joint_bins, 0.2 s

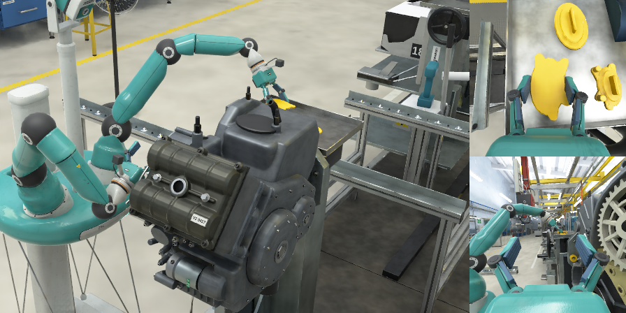R joints 3 32 124 -89 -97 25, 419 -12 1232, 1 89 46, 100 0 -1, 96. L joints 39 16 65 19 59 124, 530 552 1221, 67 -7 -74, -10 -99 0, 60. Torso joints 593. Camera 1576 -1288 2133, -49 73 -47, 82 57 4

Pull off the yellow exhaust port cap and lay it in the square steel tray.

128 128 128 128 128 128 254 128 129 132 129 124 126 132 128
